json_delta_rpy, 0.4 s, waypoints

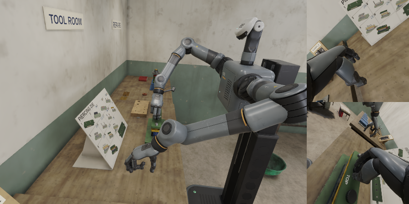R 490 3 141, 2 0 -100, 10 100 0, 21, tips 17 28 123, 25 65 124, 6 66 124, -13 42 60. L 520 420 113, 0 0 -100, -100 -4 0, 65, tips 17 -6 123, 27 -87 125, 6 -87 125, -13 -40 66. Base. Camera 451 976 633, 7 -92 -38, -99 -10 6

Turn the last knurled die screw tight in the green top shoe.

{"right": {"position": {"x": -1.0, "y": 0.0, "z": -0.1}, "rotation": {"roll": -0.4, "pitch": 0.5, "yaw": 30.1}, "grip": 0.28, "thumb": {"thumb_x": 0.0, "thumb_y": -2.7, "thumb_z": 0.2}, "index": {"index_x": 0.0, "index_y": 2.6, "index_z": 0.1}, "middle": {"middle_x": 0.0, "middle_y": 3.7, "middle_z": 0.1}, "ring": {"ring_x": 0.1, "ring_y": -0.9, "ring_z": 1.3}}, "left": {"position": {"x": 0.0, "y": -0.2, "z": -0.7}, "rotation": {"roll": 0.3, "pitch": 0.4, "yaw": 0.0}, "thumb": {"thumb_x": -0.1, "thumb_y": -0.1, "thumb_z": 0.0}, "index": {"index_x": 0.2, "index_y": 0.2, "index_z": 0.0}, "middle": {"middle_x": 0.0, "middle_y": -0.8, "middle_z": -0.6}, "ring": {"ring_x": -0.2, "ring_y": 0.0, "ring_z": 0.1}}}
